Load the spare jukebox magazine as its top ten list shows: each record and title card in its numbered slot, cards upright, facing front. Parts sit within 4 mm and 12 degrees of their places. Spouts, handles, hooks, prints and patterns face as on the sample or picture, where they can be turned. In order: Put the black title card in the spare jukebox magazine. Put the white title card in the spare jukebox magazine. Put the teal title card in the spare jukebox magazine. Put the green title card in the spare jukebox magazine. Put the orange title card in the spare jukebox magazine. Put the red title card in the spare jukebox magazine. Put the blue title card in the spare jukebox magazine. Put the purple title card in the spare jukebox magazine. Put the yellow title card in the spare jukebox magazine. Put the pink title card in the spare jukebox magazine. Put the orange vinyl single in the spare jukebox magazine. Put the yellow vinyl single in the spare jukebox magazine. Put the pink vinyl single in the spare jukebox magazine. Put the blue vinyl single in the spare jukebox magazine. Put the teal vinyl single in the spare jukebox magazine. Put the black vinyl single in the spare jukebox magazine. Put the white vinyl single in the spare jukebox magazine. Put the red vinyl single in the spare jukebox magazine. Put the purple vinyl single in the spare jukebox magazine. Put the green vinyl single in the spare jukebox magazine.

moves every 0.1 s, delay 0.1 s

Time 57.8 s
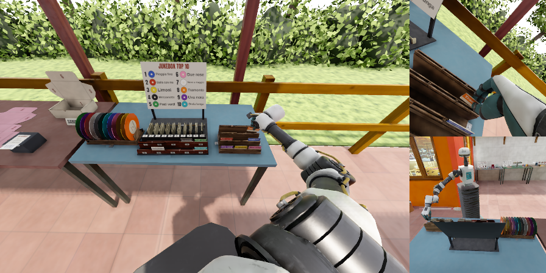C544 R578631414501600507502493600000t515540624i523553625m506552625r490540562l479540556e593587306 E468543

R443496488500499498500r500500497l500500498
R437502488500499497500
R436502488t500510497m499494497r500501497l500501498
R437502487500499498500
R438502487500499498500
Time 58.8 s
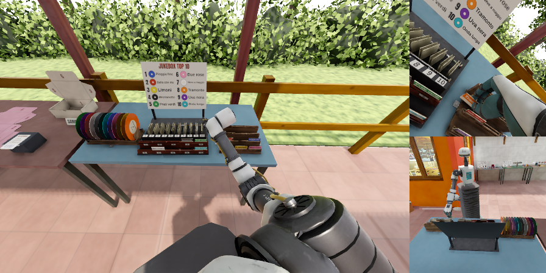C544 R521631403507599508499492600000t515540624i523554625m506552626r490542557l478542551e548616306 E468543

R438502486
R437502486500499498500
R439501487500499498500
R440501487500499498500
R448501489501500498500
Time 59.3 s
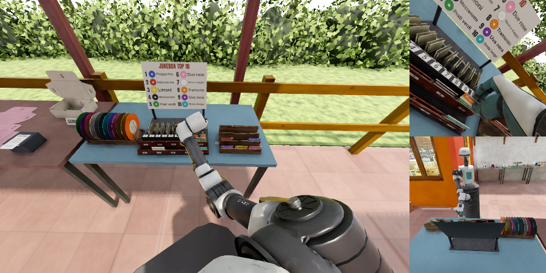C544 R492632397511599507497493600000t515540624i523554625m506552626r490542556l478542551e518617301 E468543

R461501491
R478500495500500499500
R491499497
hold
hold
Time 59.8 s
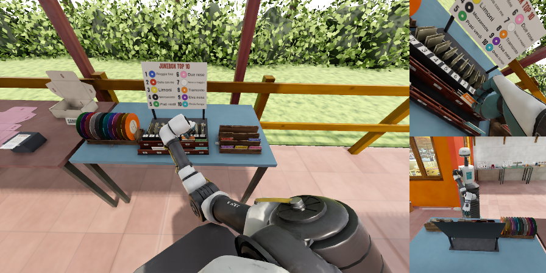C544 R479633394513599508497493600000t515540624i523554625m506552626r490542556l478542551e504614297 E468543

hold
hold
B501504500
Rt499510496i500496499r500501500 B505516499
B510532499
B514544499
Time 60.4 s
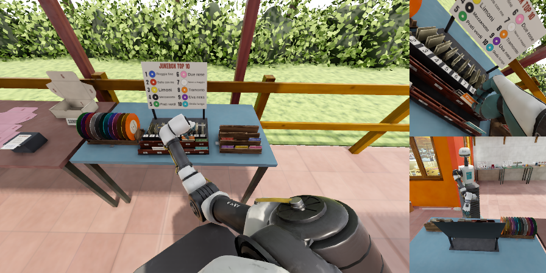C544 R478633394512599507497493600000t515540624i523554625m506552626r490542556l478542551e502614297 E468543

B515548499
B514544498
B511533499
B505515499
hold
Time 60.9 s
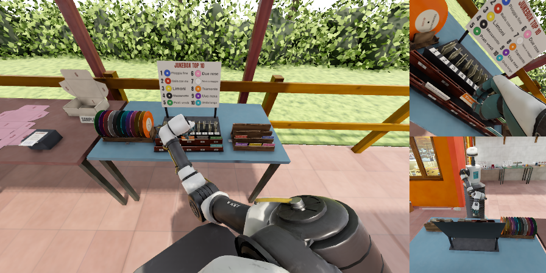C544 R480633394514599508497493600000t515540624i524553625m506552626r490543556l478542551e507614298 E469543

hold
hold
hold
hold
hold
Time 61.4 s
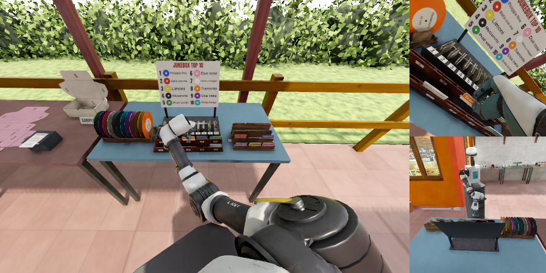C544 R478633394513599508497493600000t515540624i524553625m506552626r490543556l478542551e503614297 E468543

hold
hold
hold
hold
R499501498501497499500
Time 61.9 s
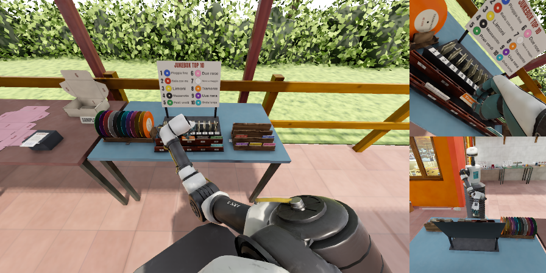C544 R479633394513599508497493600000t515540624i524553625m506552626r490543556l478542551e504614297 E468543

R498505497502494499500
R499518497502493498500
R500529497502494499500
R500530497501496499500
R500520498
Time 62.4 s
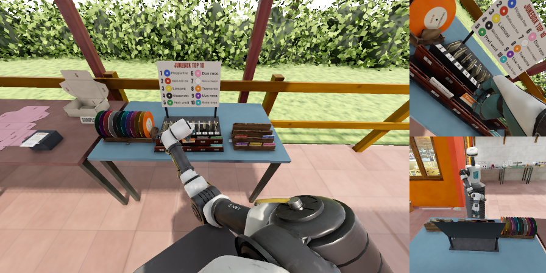C544 R479640393514598511489491599000t515540624i524553625m506552626r490543556l478542551e506616294 E468543

R499509499501499500500
hold
hold
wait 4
R500500499500501500500
R501501500
